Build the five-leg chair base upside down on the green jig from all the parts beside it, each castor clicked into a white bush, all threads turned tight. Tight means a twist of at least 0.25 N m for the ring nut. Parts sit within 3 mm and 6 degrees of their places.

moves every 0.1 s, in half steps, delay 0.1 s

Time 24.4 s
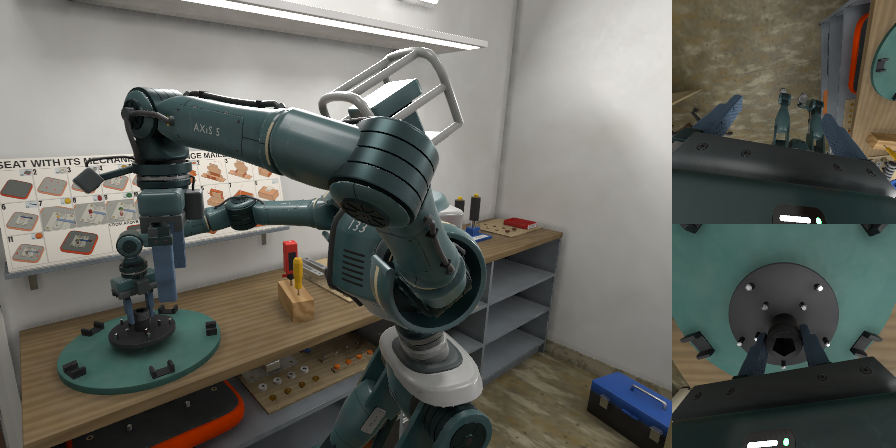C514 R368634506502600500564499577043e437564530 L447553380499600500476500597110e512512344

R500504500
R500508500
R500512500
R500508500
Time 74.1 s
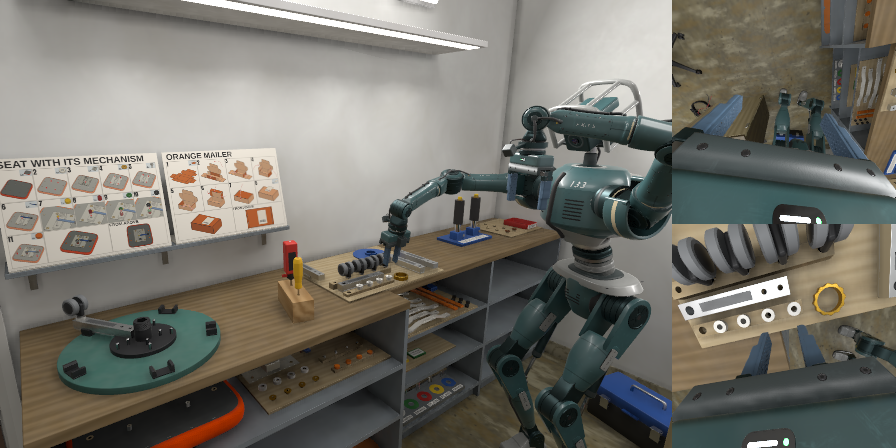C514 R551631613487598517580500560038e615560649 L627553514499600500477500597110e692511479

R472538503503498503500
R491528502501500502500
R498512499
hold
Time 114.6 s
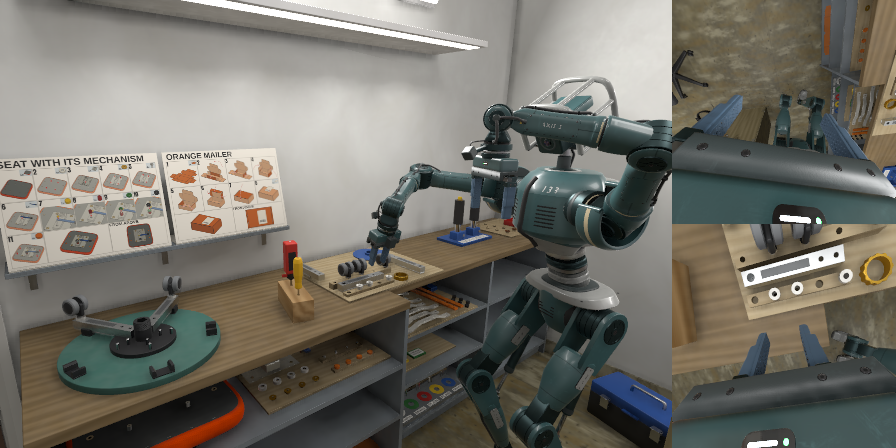C514 R539621587481595524580500560043e582552637 L596553491499600500475500597110e660512455

B467487500
B472489500
B477491500
B482493500
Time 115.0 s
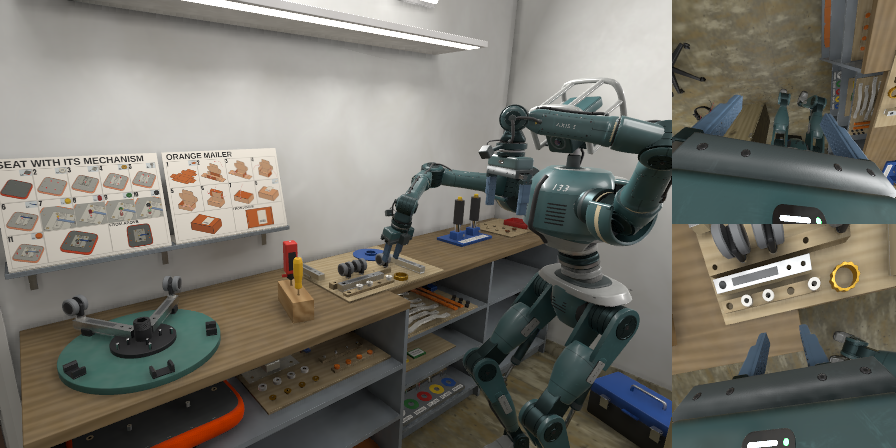C514 R551621596481595524580500560043e595552647 L608553500499600500475500597110e672512465

B487495500
B493497500
hold
hold
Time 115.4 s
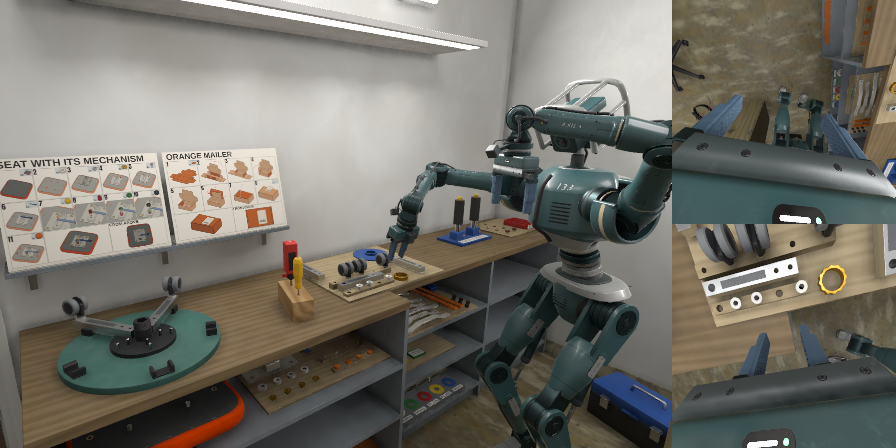C514 R556621599481595524580500560043e600552651 L612553503499600499475500597110e678512469

hold
hold
R498500501500500500495
R484508504
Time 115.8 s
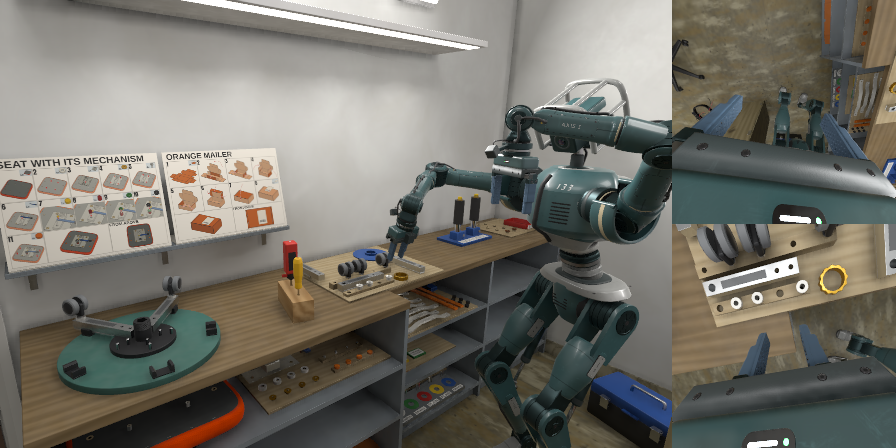C514 R555621599481595524580500560043e600552651 L612553503499600500475500597110e678512469

R468518510498500499500
R443530520497500497500
R423542527497498497500
R418552528497498497500
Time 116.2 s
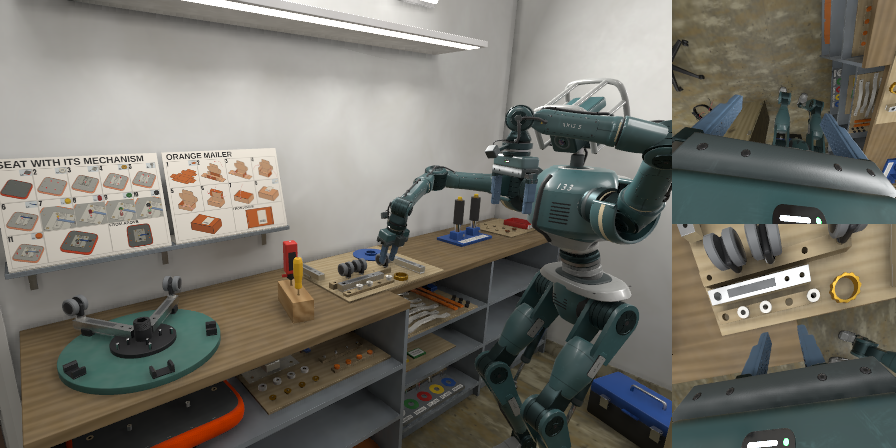C514 R546626602483596523580500560038e599556649 L612553503499600500475500597110e678512469

R427556524
R455552515498500499500
R482542506
R496522501
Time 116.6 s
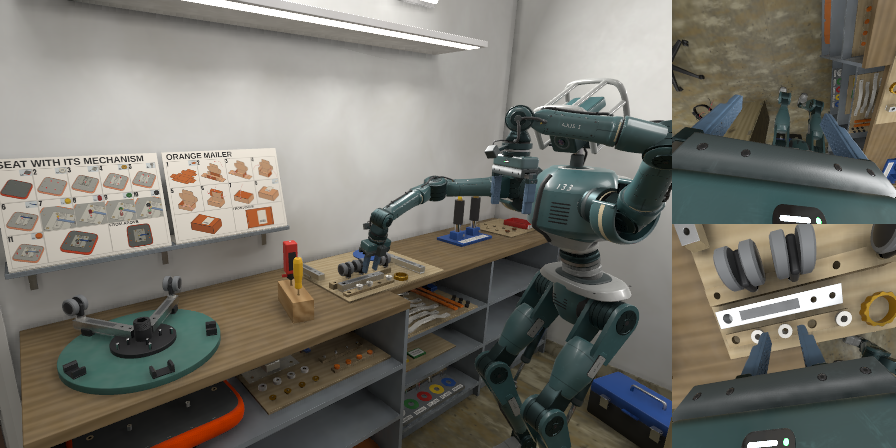C514 R533638607485597521580499561038e598566641 L612553503499600500475500597110e678512469

R498506499
hold
hold
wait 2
R502518501
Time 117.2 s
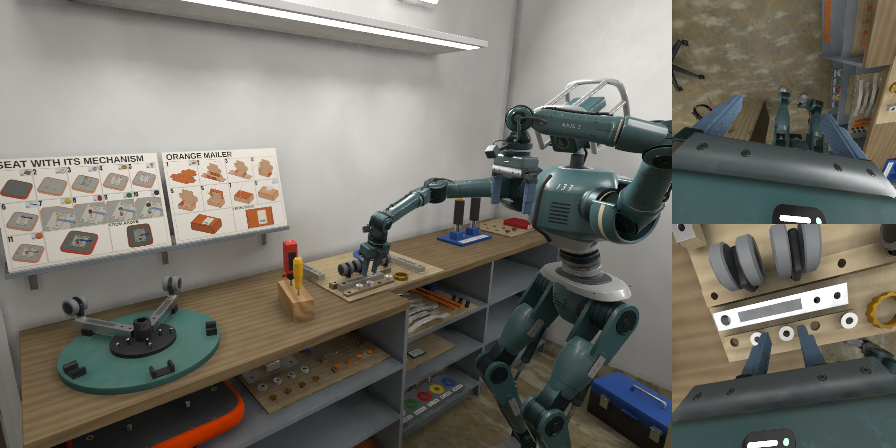C514 R533639607484596521579500561038e598566641 L612553503499600500475500597110e678512469

R502536501e500514492
R502542499e499516487
R501534498
R500522500
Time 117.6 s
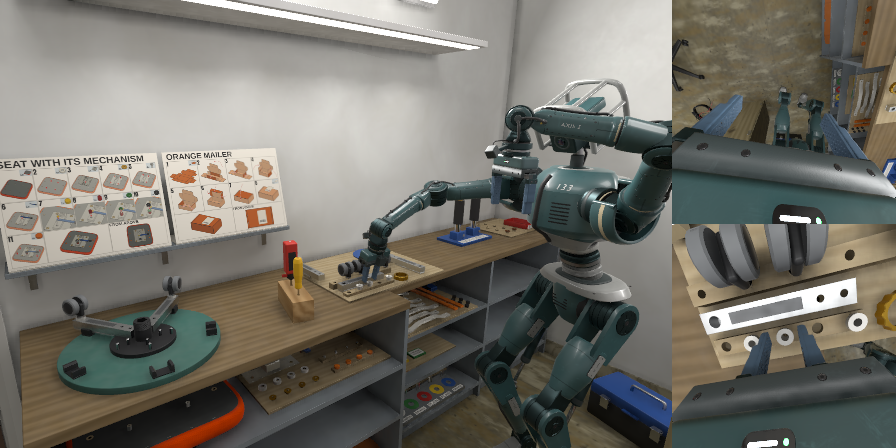C514 R533646607484596521580500561038e598569640 L612553503499600500475500597110e678512469

hold
hold
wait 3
R498498499
hold
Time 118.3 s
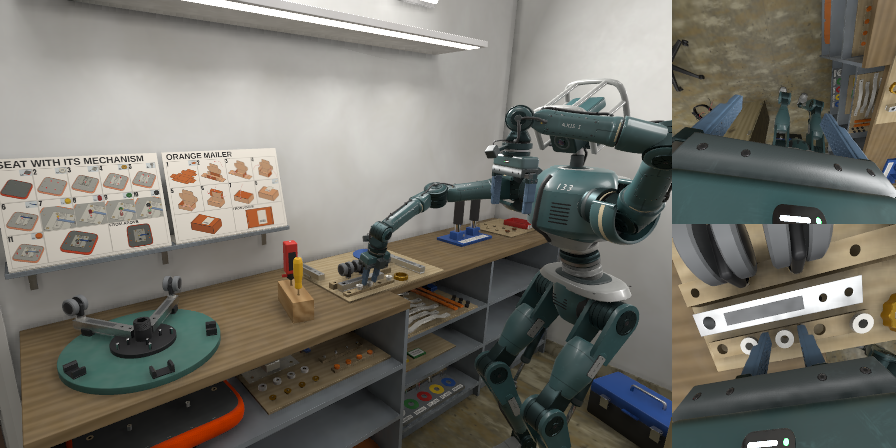C514 R533648607484596521579500561038e598571639 L612553503499600500475500597110e678512469

hold
hold
R500500500500500500462
hold
hold
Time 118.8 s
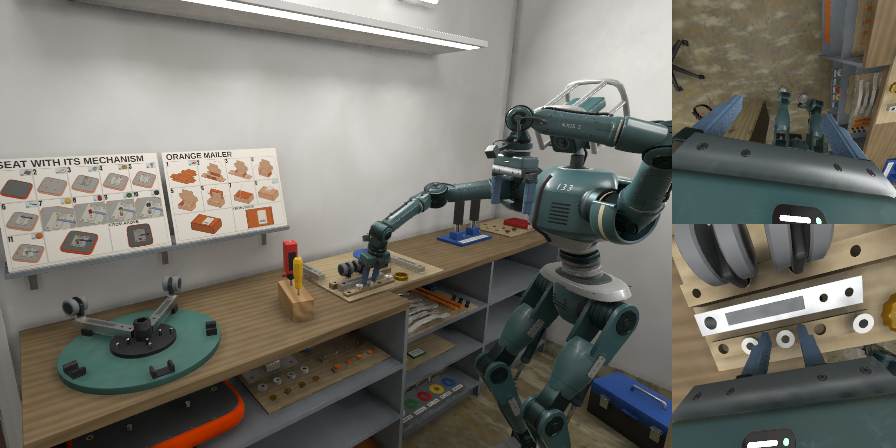C514 R533648607484596521579500561033e598571639 L612553503499600500475500597110e678512469

hold
hold
hold
R500492500
R500476500
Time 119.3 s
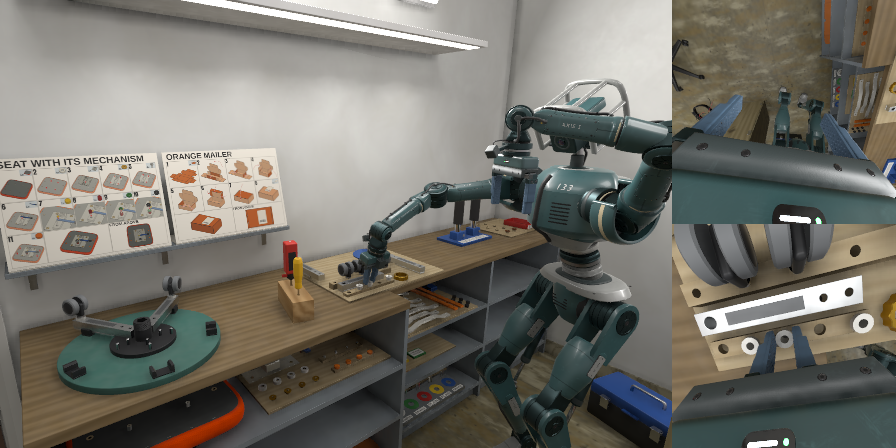C514 R533648607484596521579500561024e598571639 L612553503499600500475500597110e678512469

R503456503
R511442507
R529444522501500502500
R557462542503500503500e514458582
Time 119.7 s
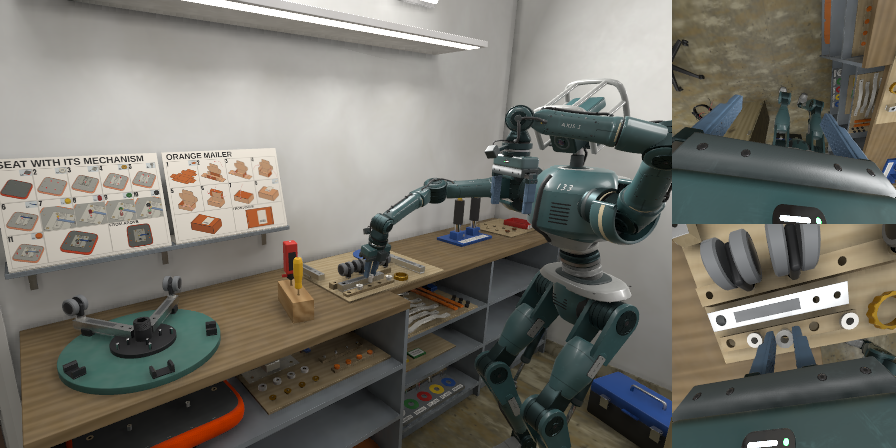C514 R534639607484596521579500561024e598566643 L612553503499600500475500597110e678512469

R577480560505500503500e525464595 Le500496500
R585490564505500503500e531476593
R586494566507500504500e537486588
R586494566507500504500e543484581
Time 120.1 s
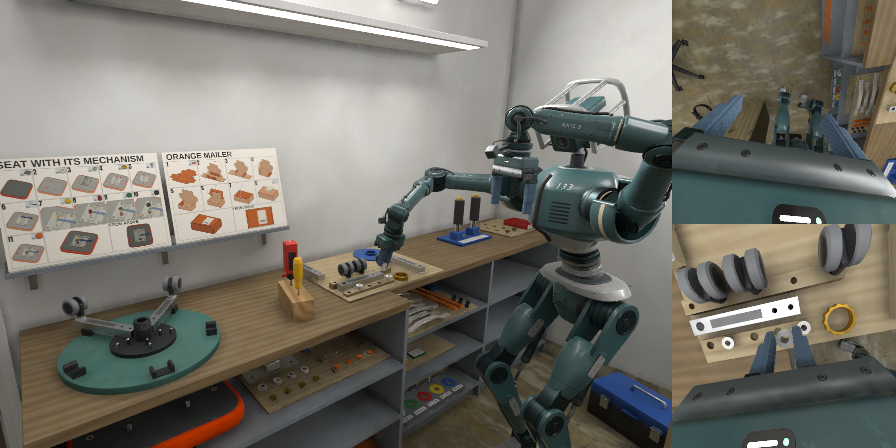C514 R549633619480595524579501561024e603558663 L612553503499600500475500597110e678512469

R588494566506500502500
R586494566506502502500
R586492566507502504500
R586494566507500504500
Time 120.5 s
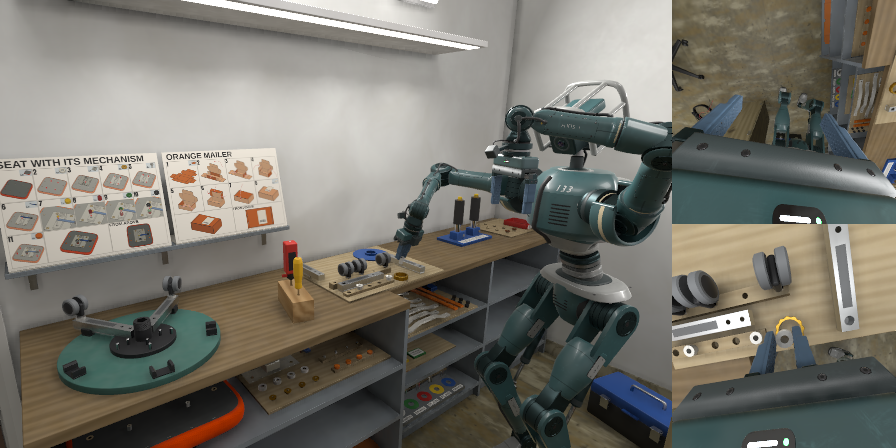C514 R568631633477593528579501561024e614556681 L612553502499600500475500597110e678513469

R579504560507500504500e559506559
R567520551e550510544
R545532534504500501500e529510524
R523538516e507512506
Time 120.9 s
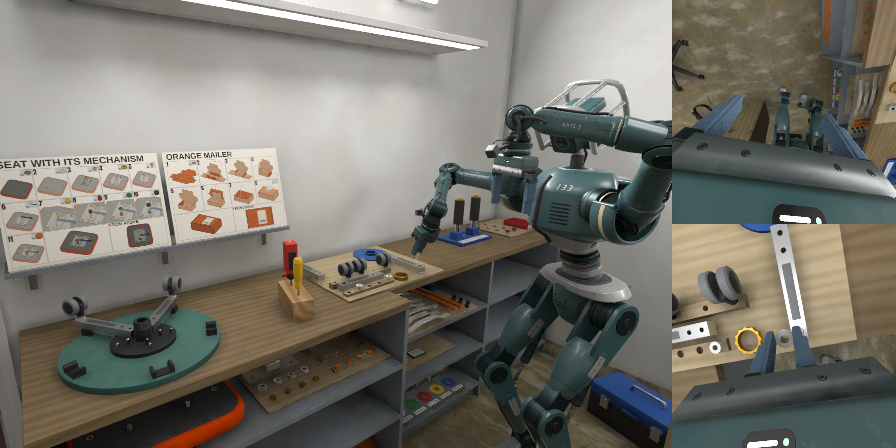C514 R585632646474591532579501561024e627558694 L612553503499600500475500597110e678512469

R505530503
hold
R498502499
hold
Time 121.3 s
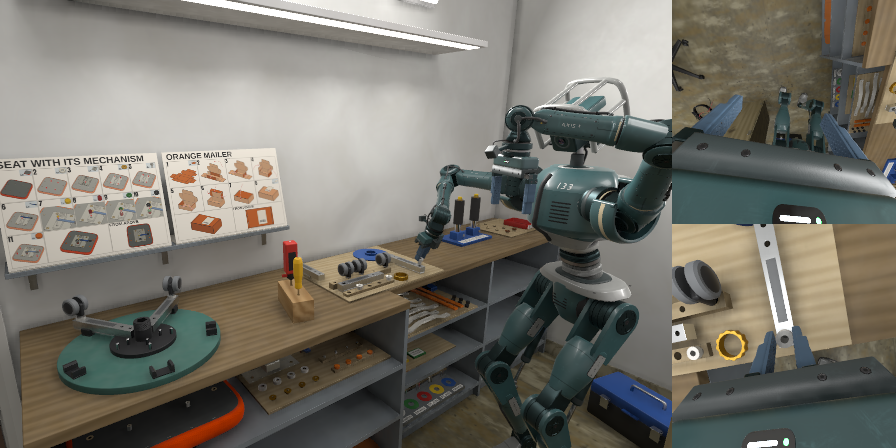C514 R588639649474591534579500561024e628560695 L612553503499600500475500597110e678511468

hold
hold
R500504500
R498510501
R500512500
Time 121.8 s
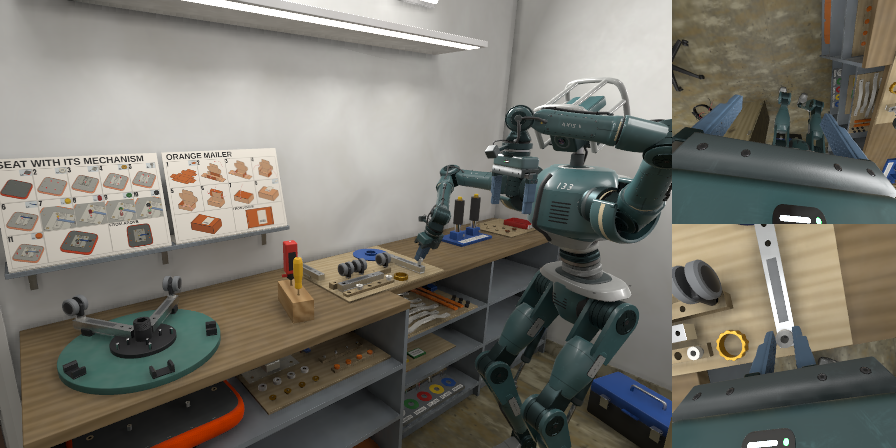C514 R588639648474591533579500561024e628560695 L612553503499600500475500597110e678511468

R501510498
R503506497
R506504493
R506506493497500497500
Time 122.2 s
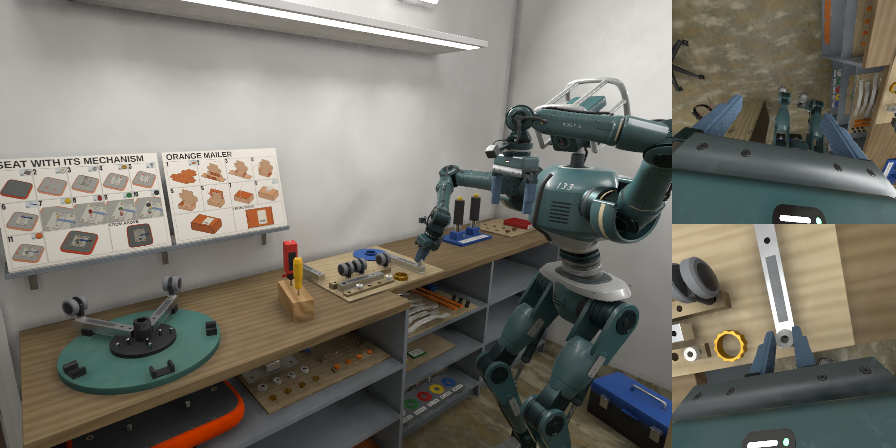C514 R588640648474590534579500561024e627560694 L612553503499600500475500597110e678511469

R503504495493500494500
R500502500486500490500
R497504503481500487500
R497508505485502488500
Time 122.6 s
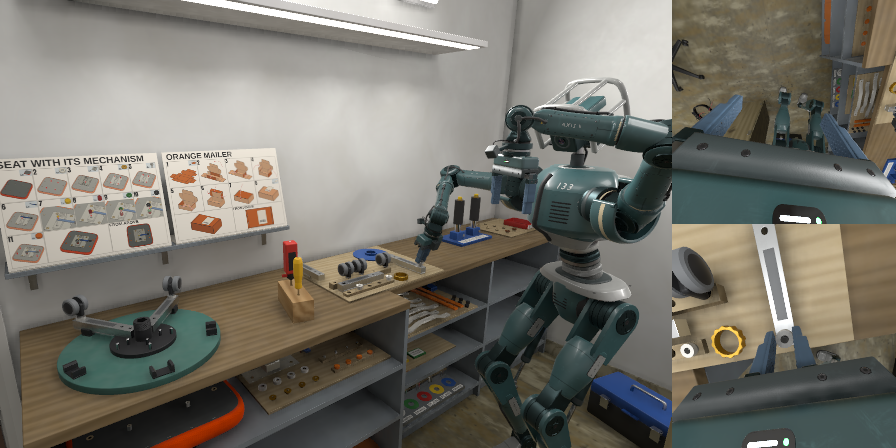C514 R588641647479594527579500561024e628560695 L612553502499600500475500597110e678511468

R498512506490502491500
R498512506
hold
hold
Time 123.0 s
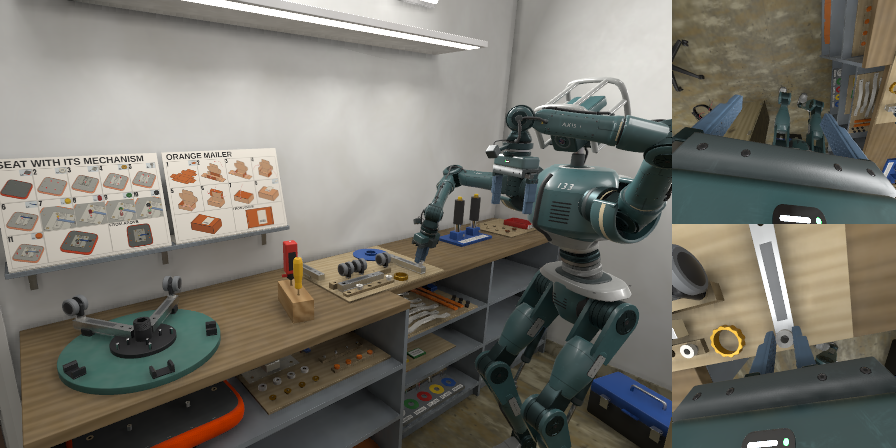C514 R588641648484597520580501560024e632560697 L612553502499600500475500597110e678511468

R501526504
R503540505502500499500
R504548507501500496500
R506554508
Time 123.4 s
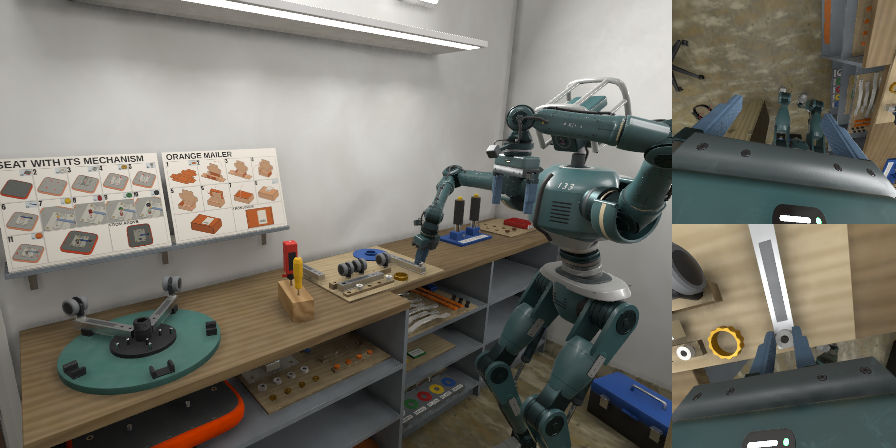C514 R588644648484596521580500561024e631561697 L612553502499600500475500597110e678511468

R506546508
R506534508
R503516505501500498500
R499500504
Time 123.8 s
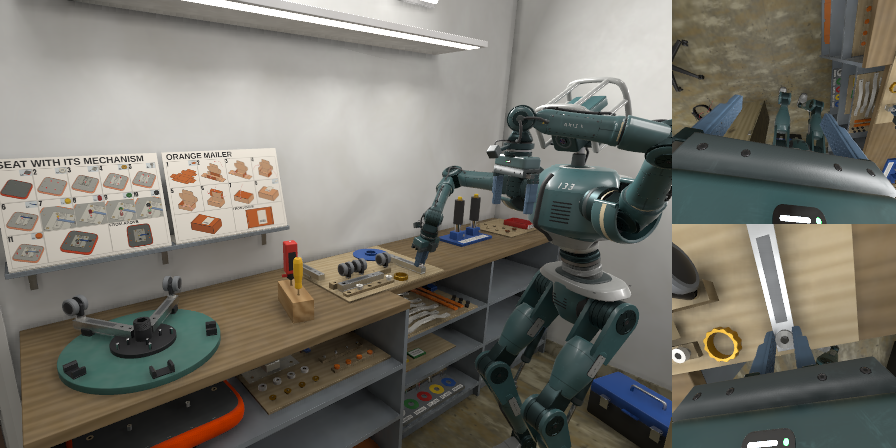C514 R588646648484597520580501561024e630561697 L612553502499600500475500597110e678511468

R499496502
R499496502502500501500
R500496500
hold
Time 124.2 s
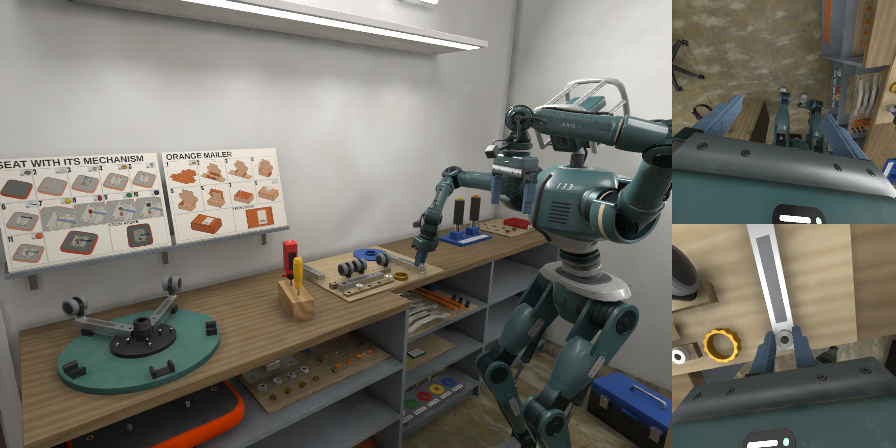C514 R588645648485597520580500561024e631562697 L612553503499600500475500597110e678511469

R498498499499500502529
hold
R500498500502500501500
hold
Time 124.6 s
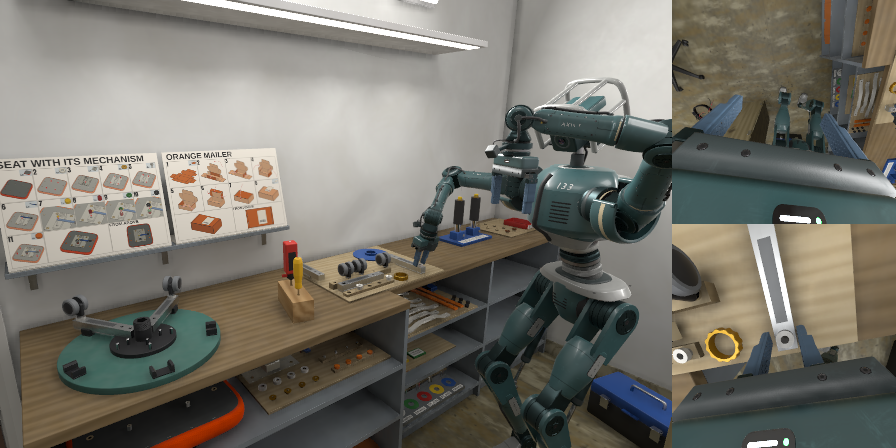C514 R588645648484597520580500561040e631561697 L612553503499600500475500597110e678511469

hold
hold
R500498500
R500486500
R496468499
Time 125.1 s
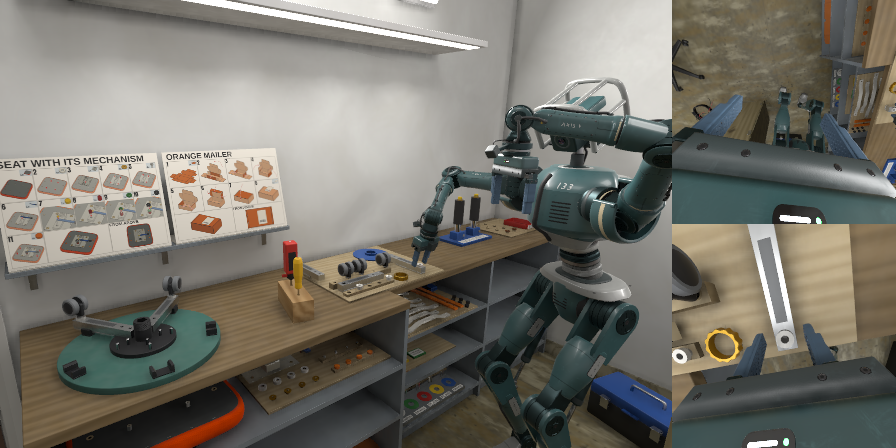C514 R588645648484596521580500561053e631561697 L612553503499600500475500597110e678511469

R475454491498500499500e495482497 Le499500502
R450446485
R423456478499502498500
R408472474
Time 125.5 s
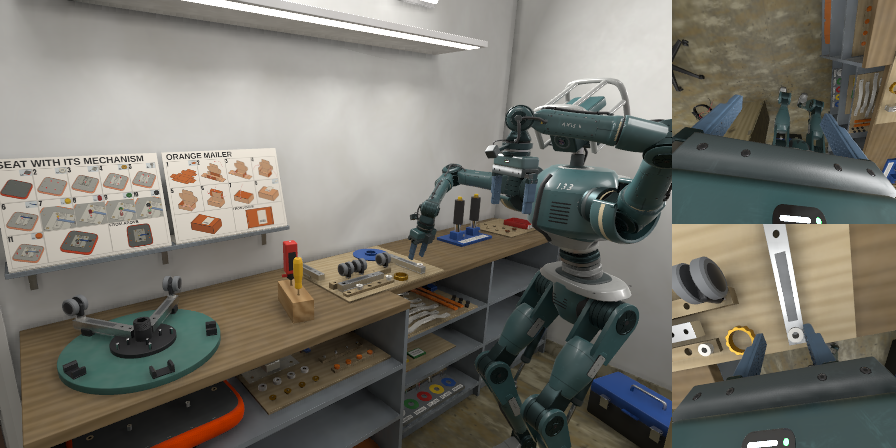C514 R582635647484597520579501561053e629558696 L612553503499600500475500597110e678511469

R398478469497502497500e442484446
R398480469e443484440
R398478471498500499500e445488434
R398478469496500499500
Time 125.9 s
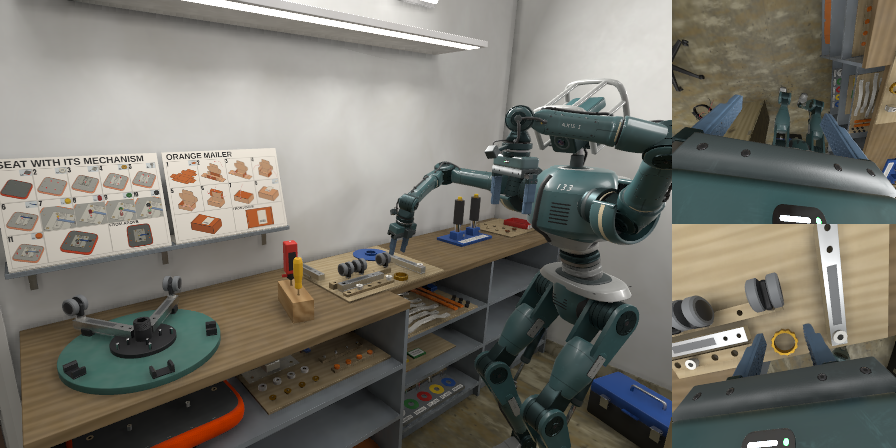C514 R561629640487597519580500559053e616555684 L612553503499600500475500597110e678512469

R397478469496502499500
R398480471498502499500
R408488474498502499500
R415498478498502499500
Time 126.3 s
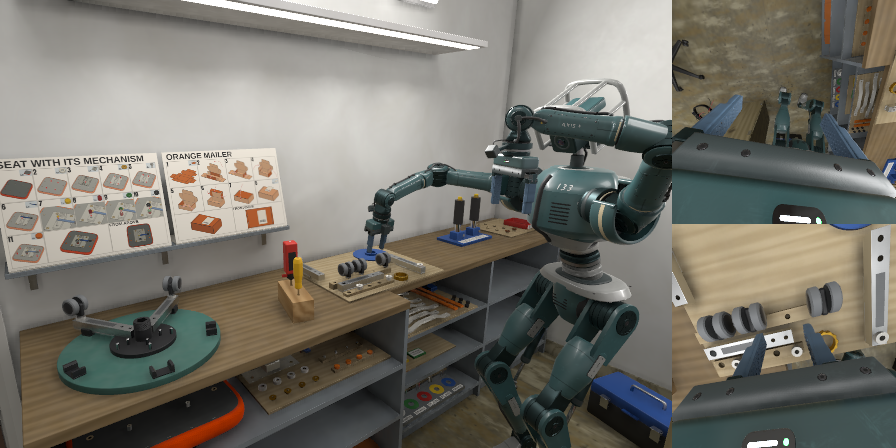C514 R536624633489598516581500558053e603556662 L612553503499600499475500597110e678512469

R442514485
R475530493500500500500
R493526502
hold
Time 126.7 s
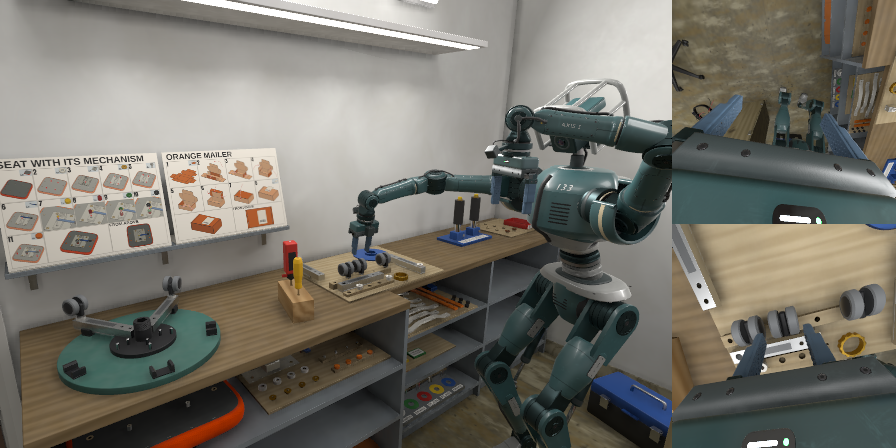C514 R526627630490598515581500558053e599560651 L612553502499600500475500597110e678512469

hold
hold
hold
R500516500500498500500
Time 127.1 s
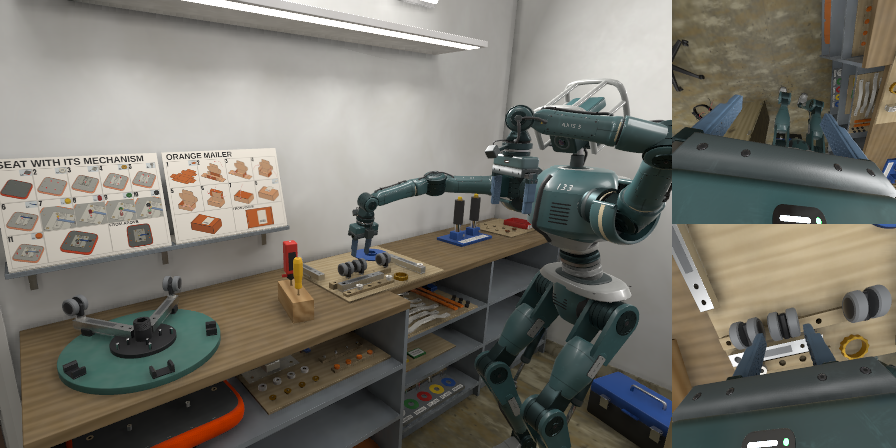C514 R526628630489598515581500558053e599561651 L612553503499600500475500597110e678512469

R501534498
R501546498e499514489
R500548500e501518490
R500542500e502522492
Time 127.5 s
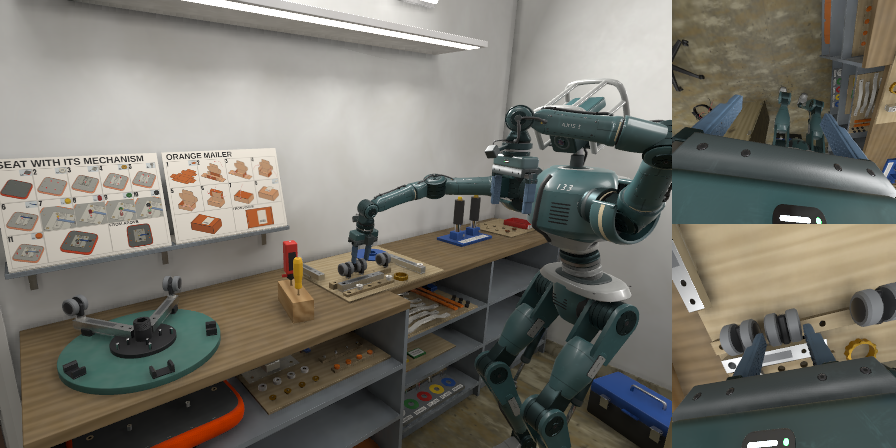C514 R525636630489598515581500559053e599564650 L612553503499600500475500597110e678512469

R500538500
R500520500
hold
hold
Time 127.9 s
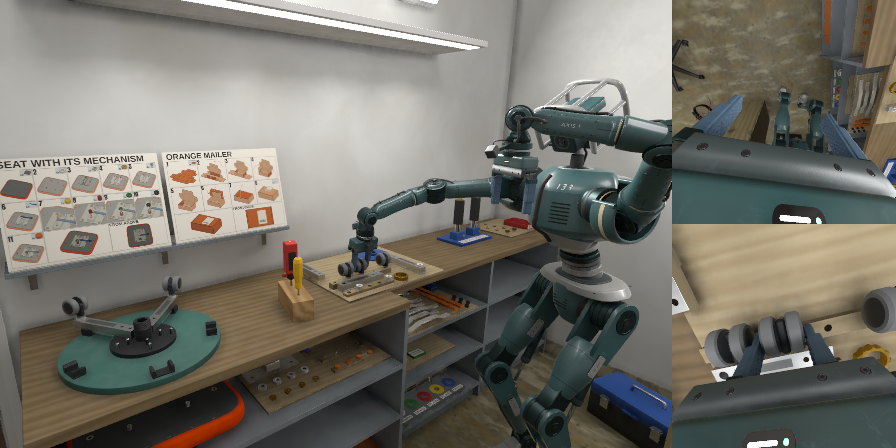C514 R526642630489598515581500559053e599568648 L612553503499600500475500597110e678512469

hold
R499500502500500500460
R499500502500500500460
R500500500500500500460
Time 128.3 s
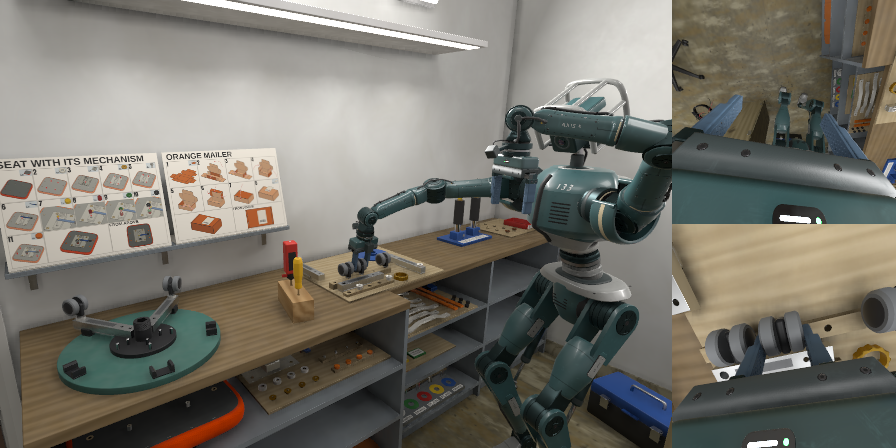C514 R526642630489598515581500559048e599568648 L612553503499600500475500597110e678512469

R500500500500500500490
R500498500500500500490
R498484501500500500490
R498466501
R499446504499496502500
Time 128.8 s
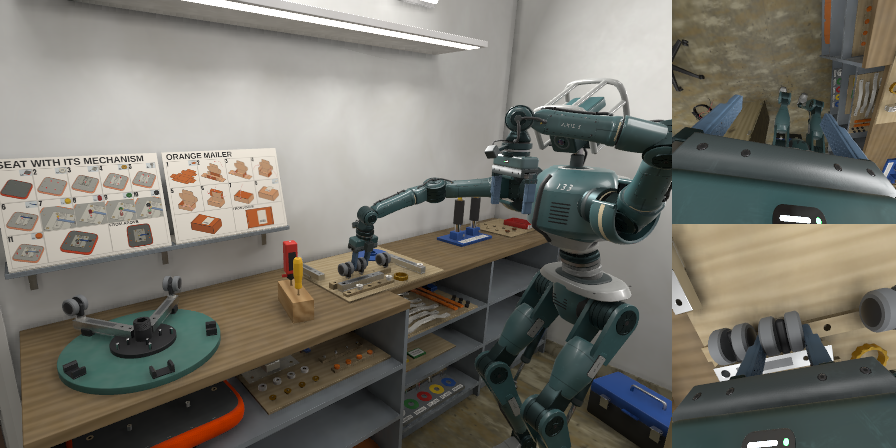C514 R525640630490598515581500559047e599567648 L612553503499600500475500597110e678512469

R505438505499488502500
R520446509500466500500
R538464512502442501500e525464577
R548480513502428501500e534472583
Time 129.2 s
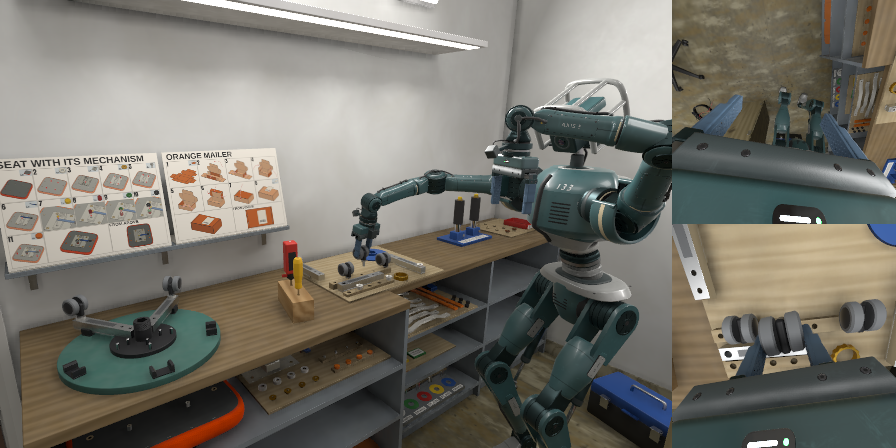C514 R528628631485598513568500573047e601560657 L612553502499600500475500597110e678512469

R551492511500424500500e537488578
R551496509500424500500e539492570
R553496510500424500500
R553496510500424500500
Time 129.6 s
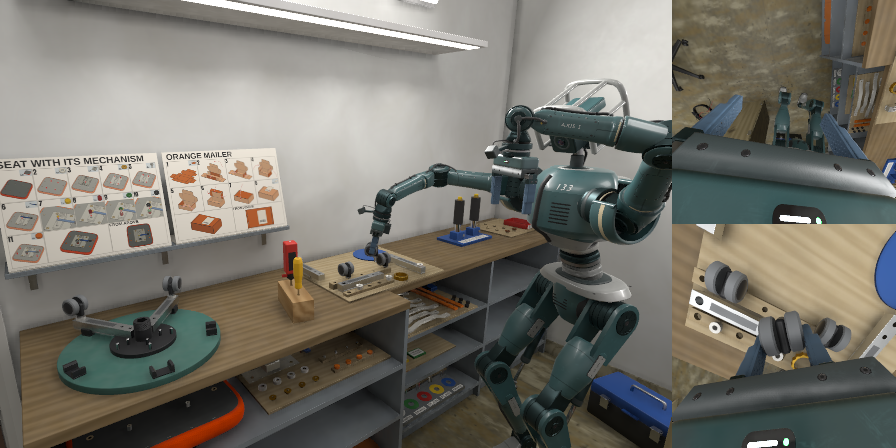C514 R540626634479598503517500599047e609556674 L612553503499600500475500597110e678512469

R553496510500424500500
R553496510500424500500
R553496510500424500500
R555496510498424499500e541502540
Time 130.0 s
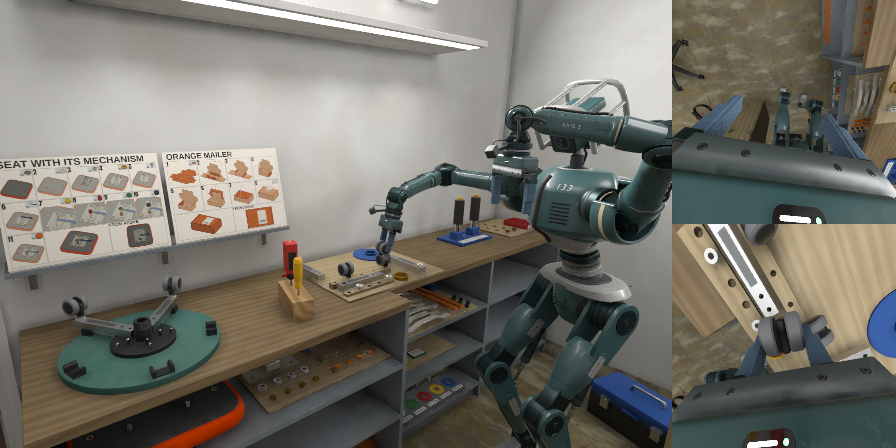C514 R552625636480598492460500592047e619557687 L612553503499600500475500597110e678512469

R555496510498424501500e544500538
R555494510498422501500e538502530
R557494513500422500500
R557496513500424500500
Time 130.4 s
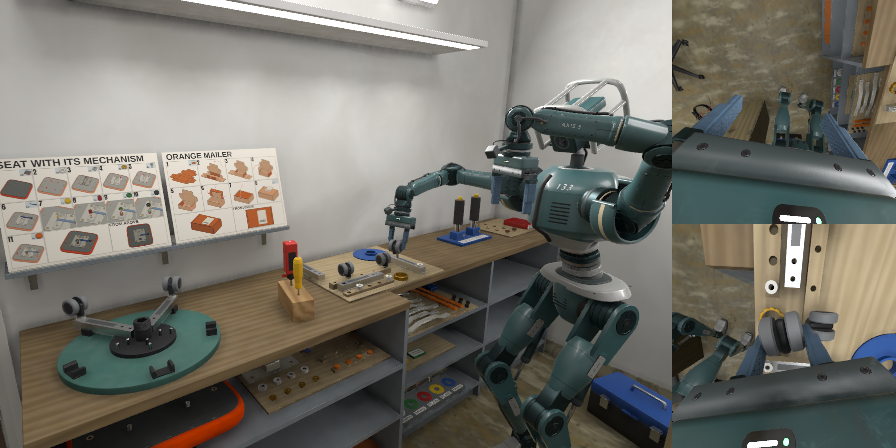C514 R565624639488597480412499548047e630558697 L612553503499600500475500597110e678512469

R559496513498422499500
R557496513498422499500
R559496513498422499500
R558494515498424499500
